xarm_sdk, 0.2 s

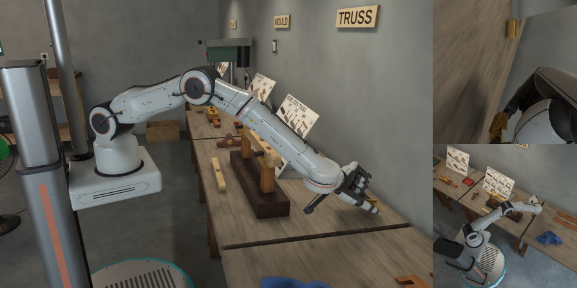R 773 -463 49, 72 -39 -58, 49 87 1, 22, tips 22 35 176, 21 95 178, 9 62 91, -14 58 81, -31 59 73. Base. Camera -18 -1046 592, 37 86 -36, 91 -41 -2
arm.set_servo_cartesian([773.1, -463.4, 48.5, 179.1, 54.8, 150.0])
arm.set_gripper_position(139)
arm.move_thumb(21.8, 35.1, 176.0)
arm.move_index(21.1, 95.0, 177.7)
arm.move_middle(9.4, 62.4, 90.5)
arm.move_ring(-14.4, 58.4, 81.1)
arm.move_little(-30.8, 58.7, 73.4)
base.move(0.0, 0.0, 0.0)

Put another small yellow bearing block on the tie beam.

arm.set_servo_cartesian([770.0, -458.4, 97.0, 178.5, 52.7, 148.0])
arm.set_gripper_position(45)
arm.move_thumb(22.6, 49.0, 173.2)
arm.move_index(23.0, 81.6, 174.5)
arm.move_middle(9.4, 63.4, 89.5)
arm.move_ring(-14.3, 60.4, 79.5)
arm.move_little(-30.5, 59.1, 72.3)
base.move(0.0, 0.2, 0.0)
